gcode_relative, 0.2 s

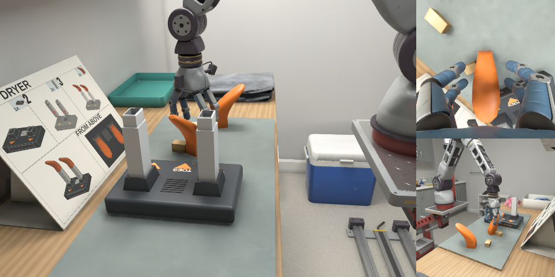R 778 -95 106, -1 0 -100, -84 54 0, 72, tips 18 -43 146, 18 44 147, -18 45 147, -18 -44 146. Base. Camera 594 792 473, 15 -89 -42, -99 -15 -4

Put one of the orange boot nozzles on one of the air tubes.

G91 G1 X-0.6 Y0.4 Z-29.0 A0.0 B0.0 C0.0 S61.1
M100 (thumb) 0.0 3.0 0.0
M100 (index) 0.0 -2.8 0.0
M100 (middle) 0.0 -3.0 0.0
M100 (ring) 0.0 3.7 0.0
